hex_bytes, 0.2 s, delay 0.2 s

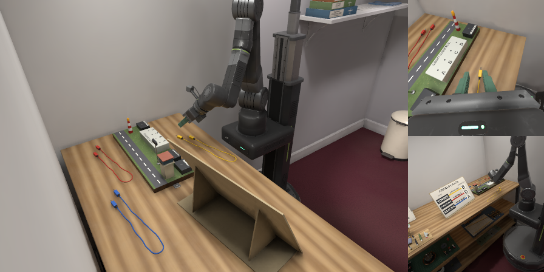R -116 589 1090, -62 71 35, 50 0 87, 30. Base. Camera 690, -2 52 85, 100 4 0

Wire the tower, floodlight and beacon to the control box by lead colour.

7C081486F7A6801835B9B800800800
